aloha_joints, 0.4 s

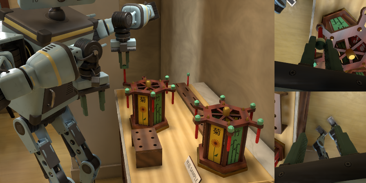R joints 110 51 -77 121 96 -101 99, 411 -218 266, 0 0 -100, -48 -88 1, 52. L joints 131 42 -90 134 -70 90 34, 318 145 302, -1 0 -100, 84 54 0, 18. Torso joints 453. Base. Camera 936 -855 683, -44 80 -40, 88 47 -3
[2.282, 0.735, -1.563, 2.333, -1.214, 1.566, 0.598, 0.16, 1.914, 0.883, -1.338, 2.104, 1.670, -1.769, 1.727, 0.47, 0.453, 0.000, 0.000, 0.000]

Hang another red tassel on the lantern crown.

[2.272, 0.736, -1.570, 2.339, -1.230, 1.560, 0.602, 0.12, 1.914, 0.883, -1.338, 2.104, 1.670, -1.769, 1.727, 0.47, 0.453, 0.000, 0.000, 0.000]
